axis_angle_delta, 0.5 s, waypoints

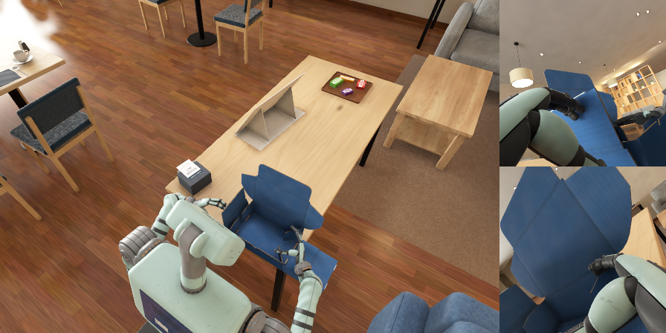R 455 -75 85, 1 100 0, 99 -1 10, 81, tips 23 -18 98, 18 101 97, 6 103 97. L 391 197 109, 12 -87 -48, -52 35 -78, 75, tips 12 5 105, 19 -83 105, 4 -83 106. Base. Camera -91 -295 1195, 54 37 -76, 57 -82 -1

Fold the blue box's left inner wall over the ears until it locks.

right position: 0.0 0.0 -0.3; rotation: 0.53 -0.78 0.31 0.4; thumb: -1.0 -0.1 0.0; index: 0.0 -0.3 0.1; middle: -0.3 -0.4 0.2
left position: 2.1 -3.1 0.8; rotation: 0.32 -0.75 -0.58 19.2; gripper: 7.6; thumb: -0.1 0.1 -0.1; index: 0.0 -0.1 0.1
